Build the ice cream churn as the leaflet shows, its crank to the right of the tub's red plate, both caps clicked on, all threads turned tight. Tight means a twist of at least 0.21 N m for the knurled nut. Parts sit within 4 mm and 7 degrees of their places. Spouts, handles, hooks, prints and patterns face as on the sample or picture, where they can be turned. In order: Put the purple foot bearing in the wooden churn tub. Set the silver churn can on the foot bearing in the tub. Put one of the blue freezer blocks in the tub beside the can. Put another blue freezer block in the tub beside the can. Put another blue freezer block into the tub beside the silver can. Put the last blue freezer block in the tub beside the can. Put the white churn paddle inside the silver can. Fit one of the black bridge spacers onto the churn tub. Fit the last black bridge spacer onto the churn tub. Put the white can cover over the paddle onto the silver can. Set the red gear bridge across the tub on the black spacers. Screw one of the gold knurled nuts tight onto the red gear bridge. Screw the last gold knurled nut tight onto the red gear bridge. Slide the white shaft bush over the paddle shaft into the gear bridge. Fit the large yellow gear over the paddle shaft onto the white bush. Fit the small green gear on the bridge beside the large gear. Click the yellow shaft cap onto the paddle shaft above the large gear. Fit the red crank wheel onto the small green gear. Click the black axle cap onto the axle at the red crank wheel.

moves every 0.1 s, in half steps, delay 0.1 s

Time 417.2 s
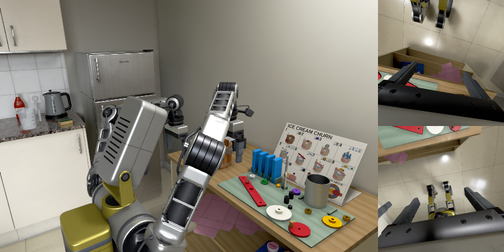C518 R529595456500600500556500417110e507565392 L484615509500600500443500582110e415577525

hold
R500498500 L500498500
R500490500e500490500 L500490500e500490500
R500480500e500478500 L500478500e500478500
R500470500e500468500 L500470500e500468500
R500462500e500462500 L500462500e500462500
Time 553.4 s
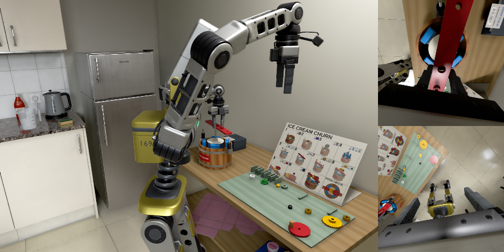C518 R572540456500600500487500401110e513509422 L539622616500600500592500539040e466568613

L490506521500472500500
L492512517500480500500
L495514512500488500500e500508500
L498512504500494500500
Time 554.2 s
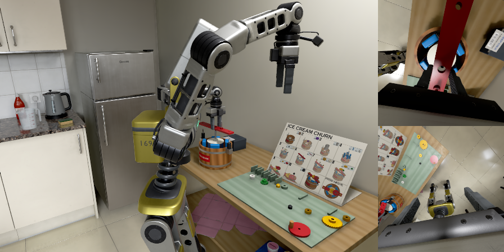C518 R572540456500600500487500401110e513509421 L536625622500600500580500560040e464569613

hold
L500502498
L502506498
L502516498500498502500
L502526498
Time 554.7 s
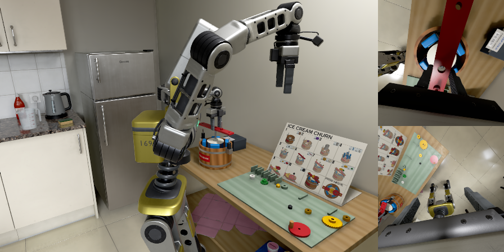C518 R572540456500600500487500401110e513509421 L537627622500600500580500560040e465569613

L502528498502500500500
L500524498
L498518500
L500514500
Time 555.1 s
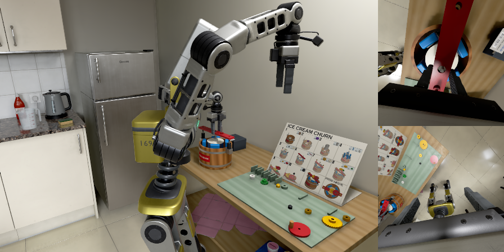C518 R572540456500600500487500401110e513509421 L537633621500600500580500560040e466569613

L500512500
L500512500
L500508500
hold
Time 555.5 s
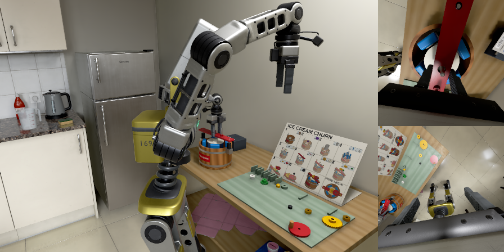C518 R572540456500600500487500401110e513509421 L537636621500600500580500560040e466569613

L500500500
hold
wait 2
L498502500
L498506502
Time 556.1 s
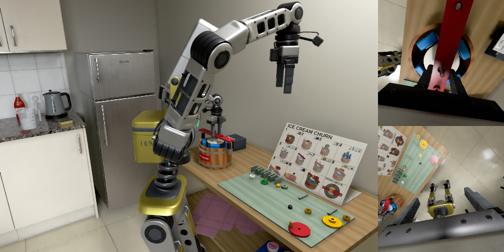C518 R572540456500600500487500401110e513509421 L537637621500600500580500560040e466569613

L500504502
L504502500
L504502498
L503502494
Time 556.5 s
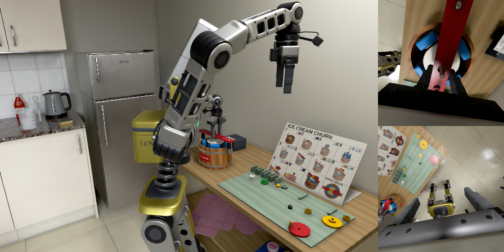C518 R572540456500600500487500401110e513509421 L537638621500600500580500560040e467569614

L496498496
L494498499
L496500502e494506497
L500504504
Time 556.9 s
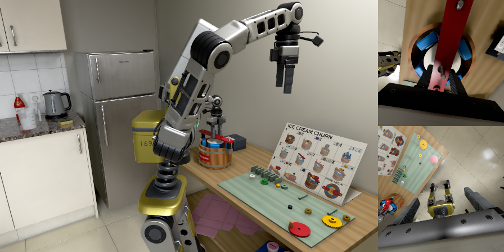C518 R572540456500600500487500401110e513509421 L537638621500600501580500560040e466568613

L502508502
L502508500
L500504500
hold
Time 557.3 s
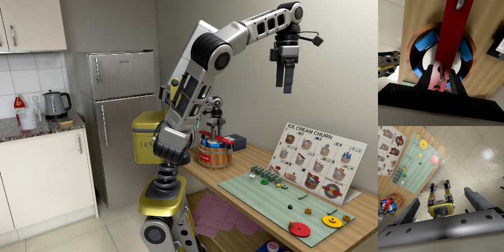C518 R572540456500600500487500401110e513510422 L537640621500600500580500560040e467569614

hold
L500500500500500500513
hold
hold
hold
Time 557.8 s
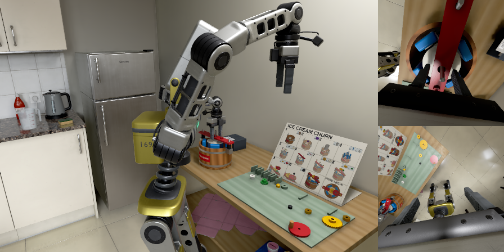C518 R572540456500600500487500401110e513510422 L537640621500600500580500560053e467569614

L500494500
L500484498
L502464498
L506442501
L520432500500504500500e510500505
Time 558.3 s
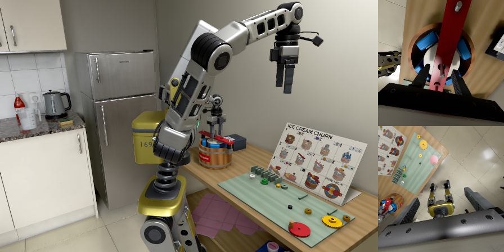C518 R572540456500600500487500401110e513510422 L537636621500600500580500560053e466569613

L542432502500508500500e537508517
L564452502500512500500
L580484501500514500500
L584518502500514500500
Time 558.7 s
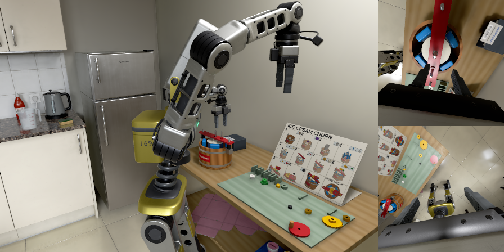C518 R572539456500600500487500401110e513509421 L546622621500600500583500556053e474569616

L582546501500514500500
L574560503500514500500
L564562502500512500500
L548552502500508498500
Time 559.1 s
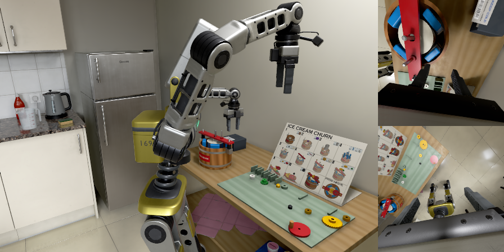C518 R572540456500600500487500401110e513509421 L564630622499600500589501546053e492571620

L530534501500506498500
L516518501
hold
hold
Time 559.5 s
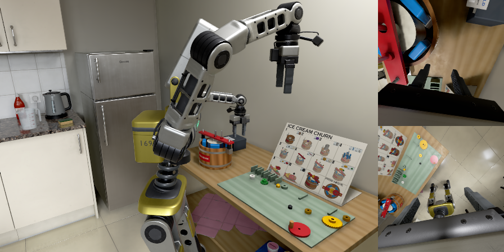C518 R572540456500600500487500401110e513509421 L571638622500600500591500542053e500573620

hold
B500500497
B500500490
L500500498 B500500479
R500500498 B500500468
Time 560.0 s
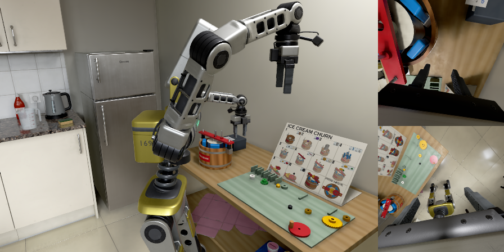C518 R572540454500600500486500401110e512509421 L573638621500600500591500541053e502573620

L502500498 B500500458
L502500498 B500500449
B500500441
R498500498 L500500498502502500500 B500500435
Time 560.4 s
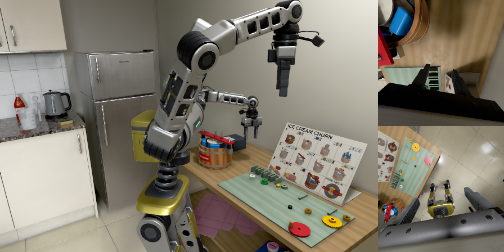C518 R566540443500600500474500403110e503509417 L588638608500600500596500529053e518573616

B500500430
B500500426
B500500424
B500500423
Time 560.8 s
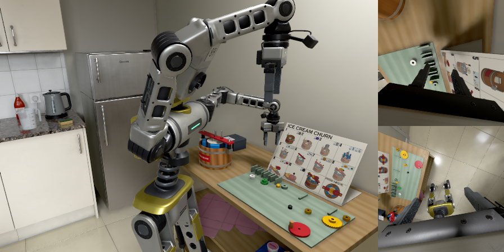C518 R553540425500600500454500411110e486509413 L611638581500600501600500507053e543573605

B500500424
B500500427
B500500432
B500500438
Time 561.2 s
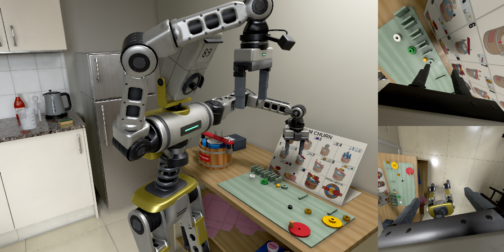C518 R535540409500600500434500425110e467509414 L628638548500600501599500484053e568573586

B500500445
B500500453
B500500463
R502500500 L500500502 B500500473
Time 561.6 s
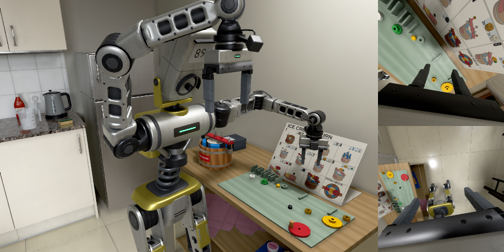C518 R520540401500600500422501437110e454509417 L635638521500600501594500467053e583573569

B500500484
R502500502 L500500504498498500500
R502500502
L500500502500500500500
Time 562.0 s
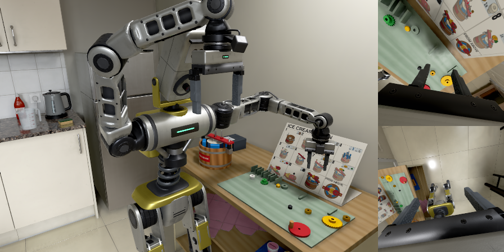C518 R515540398500600500419500442110e450509418 L636638512500600500593500462053e587573564

hold
L500500498
hold
hold
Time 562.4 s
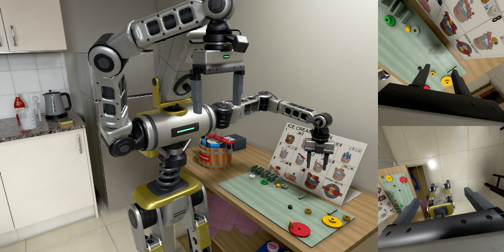C518 R515540399500600500419500441110e450509418 L636638513500600500593500462053e586573564

L500500498500500500487
L505506490500502500500
L510514479500504500500
L518526461500508500500
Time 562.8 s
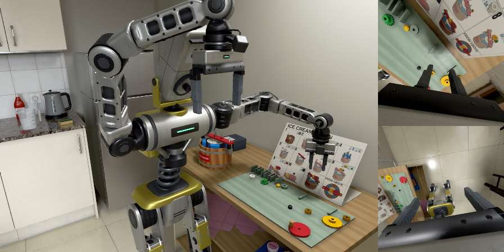C518 R515540399500600500419500441110e450509418 L637639511500600500592500461040e587573563

L527536448500510500500
L534546437500512500500
L536552431500512500500
L537554427500514500500
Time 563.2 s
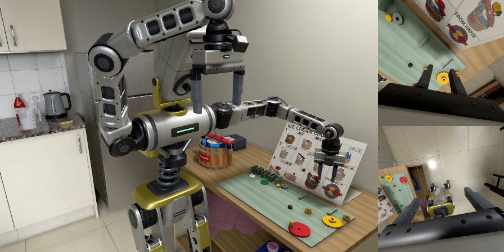C518 R515540399500600500419500441110e450509418 L643648499500600500589500454040e594577553

L537554429500514500500
L536554433500512498500
L534552439498512498500
L527550450500510498500
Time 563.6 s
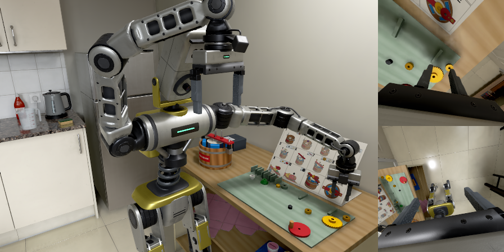C518 R515540399500600500419500441110e450509418 L651660483500600500584500445040e602585535

L522544462500506498500
L512532479500504500500
L505520490
L502508498
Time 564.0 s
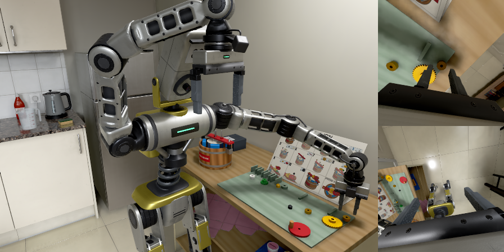C518 R515540398500600500419500441110e450509418 L655669477499600501581501442040e603591522

L502502500
hold
hold
L498504500
L498508498
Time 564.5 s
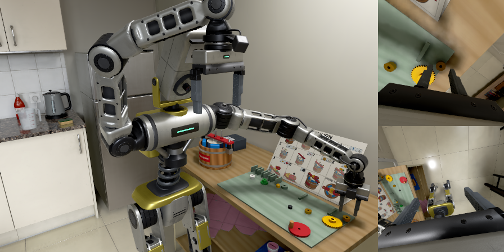C518 R515540399500600500419500441110e450509418 L655670476500600500581500442040e603592521

L498516498
L498524498
L498530498
L500528500
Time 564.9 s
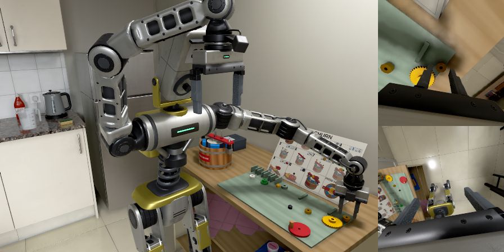C518 R515540399500600500419500441110e450509418 L655673476500600500581500442040e603593519

L500520500
L500512500
L500506500
hold
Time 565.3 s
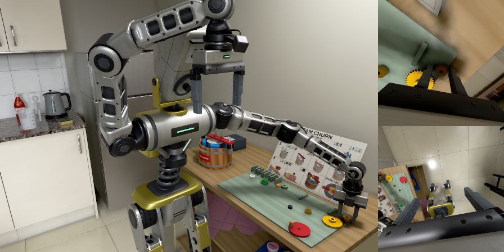C518 R515540399500600500419500441110e450509418 L654678476500600500581500441040e602596517

hold
L500500500500500498494
hold
L500500500500500500494
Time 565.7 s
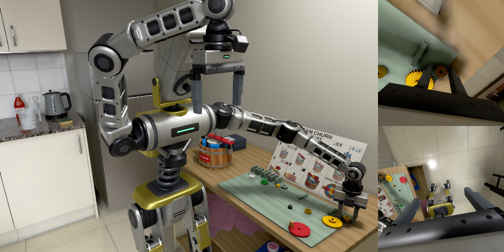C518 R515540399500600500419500441110e450509418 L654678476500600500581500442033e602596517

hold
L500500500498500500494
hold
hold
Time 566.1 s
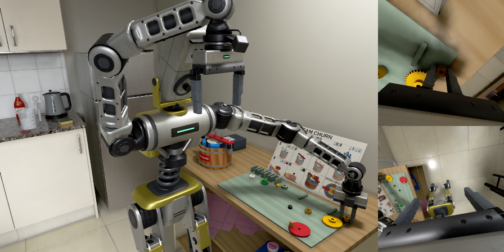C518 R515540399500600500419500441110e450509418 L654678476500600500581500442026e602596518

hold
L500488500500502500494
L498476500500500500500
L491460507
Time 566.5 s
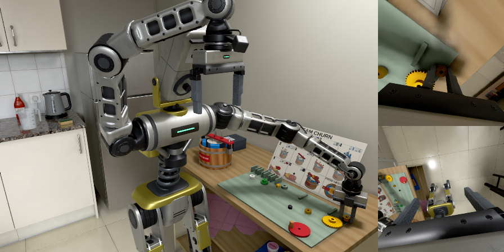C518 R515540399500600500419500441110e450509418 L654677476500600500581499441025e602595519

L478450518500494500500
L463446535500490502500
L446450547500486502500
L435456556500484502500
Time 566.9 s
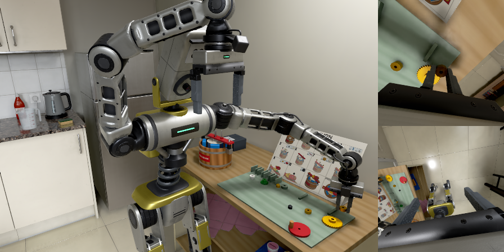C518 R515540399500600500419500441110e450509418 L650667480501600500583499445025e602589530

L428462562502482502500
L426464564502482502500
L426466564500482502500
L426464566500480502500
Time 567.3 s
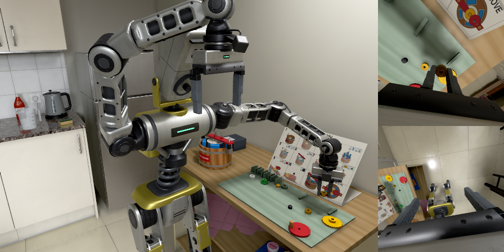C518 R515540399500600500419500441110e450509418 L635658493501600500590499456025e596580550

L428464564500480500500e447462574
L435468556500484500500
L444474547500486502500
L461482535500490502500
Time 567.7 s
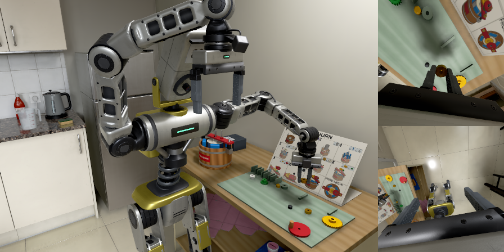C518 R515540399500600500419500441110e450509418 L619650507501600500595499469025e585571566

L478490520500494502500
L489496509
hold
hold
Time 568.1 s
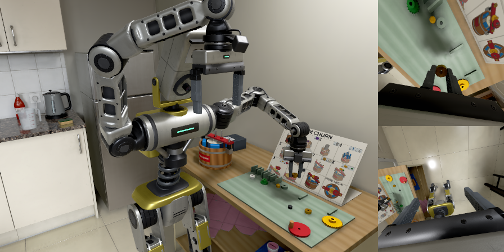C518 R515540399500600500419500441110e450509418 L613647512500600500597500474025e579568571

hold
B500500503
B500500513
B500500527
R502500502 L500500502 B500500540
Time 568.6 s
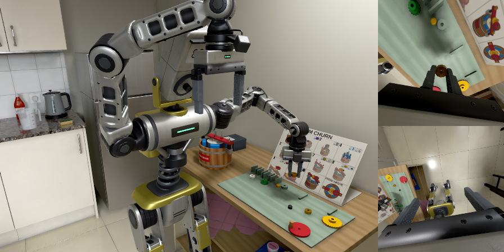C518 R517540399500600500420500440110e451509418 L613647514500600500597500476025e578568573

L500500504 B500500551
B500500560
L500500502500498500500 B500500567
R502500500 B500500571
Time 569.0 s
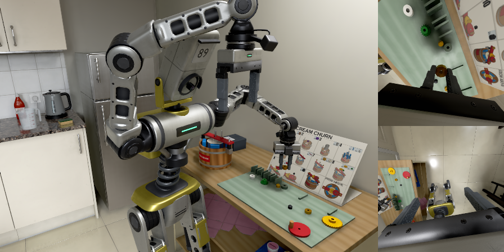C518 R531540406500600500430500429110e463509415 L608647535500600500600500491025e564568587

B500500572
B500500570
B500500565
R498500500 B500500558
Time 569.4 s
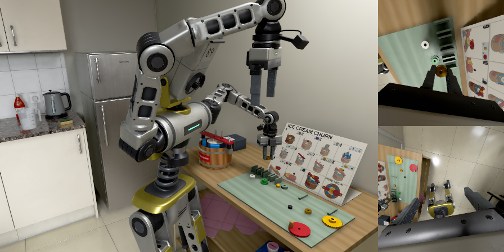C518 R549540420500600500447500415110e481509413 L595648562500600500599500514025e541568604

B500500548
B500500536
L500498498 B500500523
L502498498 B500500510
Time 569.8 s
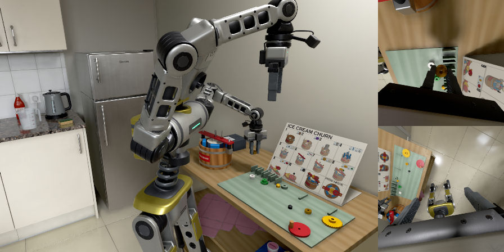C518 R559540432500600500461500408110e493509415 L583648579500600500596500528025e523568612

R498500496 L502500496502502500500
hold
L500500500500500500500
hold
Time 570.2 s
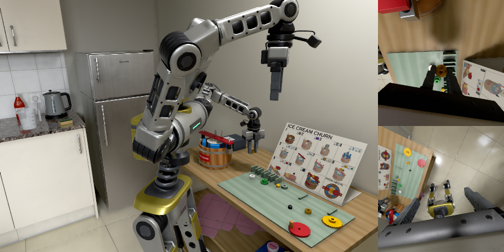C518 R559540432500600500462500407110e494509415 L582648581500600500596500529025e522568613

hold
hold
L491492505500496500500
L481484514500492500500
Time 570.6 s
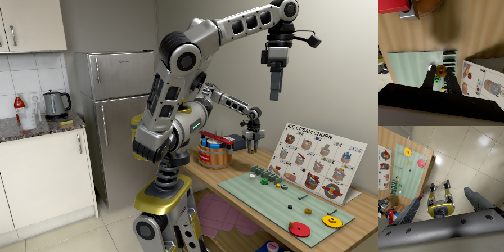C518 R559540433500600500462500407110e494509415 L582648581500600500596500530025e522568613

L466468523500488500500
L453456530500482500500
L442446539500478500500
L434440542500476502500e407476490
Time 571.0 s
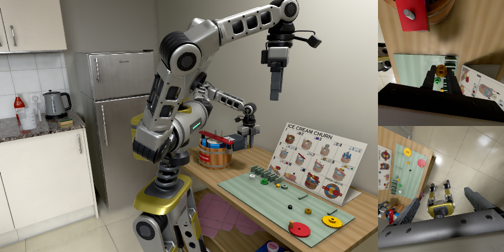C518 R560540433500600500462500407110e494509415 L575641586501600500592499539025e512564613

L432446542500474502500
L434458540500474500500
L445478535500478500500
L455496526500484502500
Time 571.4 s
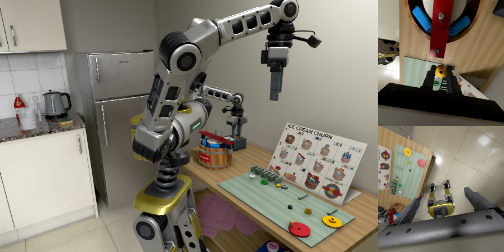C518 R559540433500600500462500407110e494509415 L560629595501600500583499556025e491558609

L472506516500490502500
L487510509500494500500
L498508504
hold
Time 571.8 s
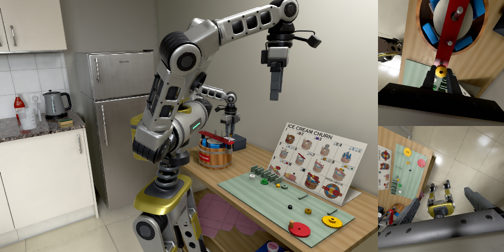C518 R559540433500600500462500407110e494509415 L554630599500600500578500563025e484557606

L500500500
hold
L500500500
L502502500e500508502
L502506498
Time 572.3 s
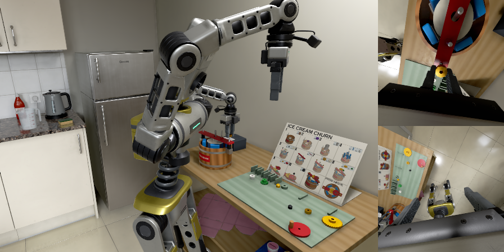C518 R559540433500600500462500407110e494509415 L554630599500600500577500563025e484557606

L500510498
L500514498
L500516500
L500516500
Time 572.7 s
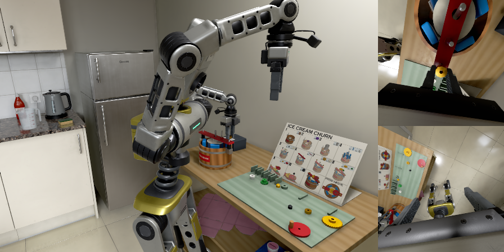C518 R559540433500600500462500407110e494509415 L554633599500600500577500563025e485558607

L502516500
L502512500
L502510500
hold
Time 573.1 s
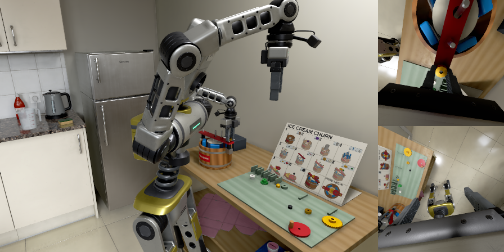C518 R559540433500600500462500407110e494509415 L554636599500600500577500563025e486558607

L502504500
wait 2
L502504500500522500500
L502504500500546500500e498506502
L502504500500572498500
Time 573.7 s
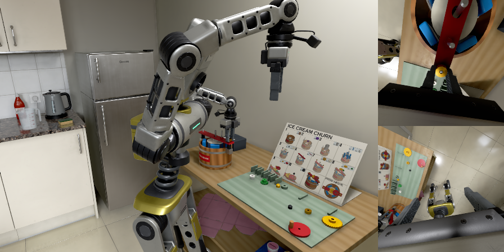C518 R559540432500600500462500407110e494509415 L554636599500600500581500558025e486558607

L500504500500592500500e496508502
L500504500500600500500
L502504500500602498500
L502504500500604500500e496506502
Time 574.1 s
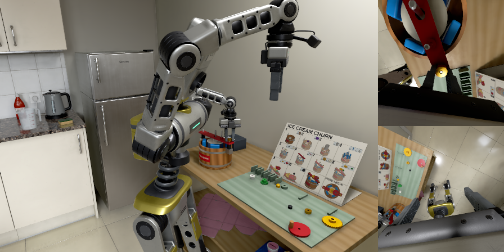C518 R559540432500600500462500407110e494509415 L553636599500600500600500499025e485559608

L502504500500604500500
L502504500498604500500e494508501
L502504500498602500500
L502504500500602498500
